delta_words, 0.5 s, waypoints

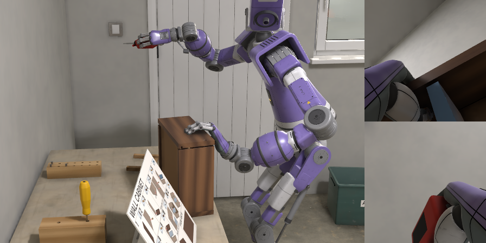R -178 339 2310, -73 34 59, -66 -17 -73, 33, tips -3 21 121, 21 65 124, 4 74 126, -16 67 122. L 17 540 1596, -98 1 -20, 0 100 6, 10, tips 15 -40 123, 15 -65 126, 3 -66 127, -13 -67 123. Base. Camera 791, 0 29 96, 100 1 0

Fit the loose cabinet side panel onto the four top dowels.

R left 1 up 2 near 2 tipaway 0 close 15t515548481i499475489m500482494r502496500 L up 2 near 3 tipaway 1 tipright 2 close 4t500501500i500499500m500499500r500499500 B500500500
